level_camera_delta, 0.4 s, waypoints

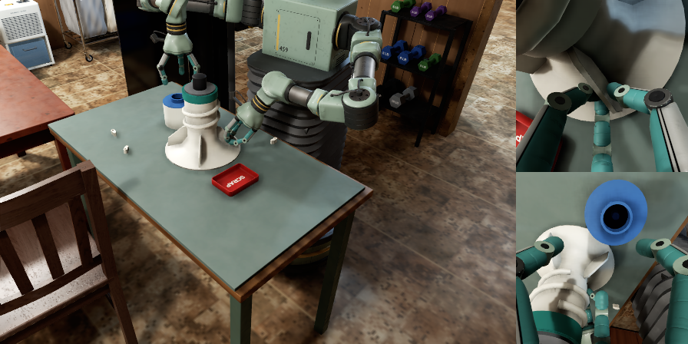R -236 595 1290, 0 100 0, 82 0 58, 87, tips 0 -55 147, 43 25 147, -43 25 147. L -65 747 1153, -58 82 -1, -2 0 100, 0, tips 0 14 145, 5 -2 145, -4 -2 145. Base. Camera 1550, 2 61 80, 100 -3 0

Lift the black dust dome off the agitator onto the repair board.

R544412424501500500475t500515500i490494500m510495500 L500504501500500499548t500467475i462521457m538522455 B500500500
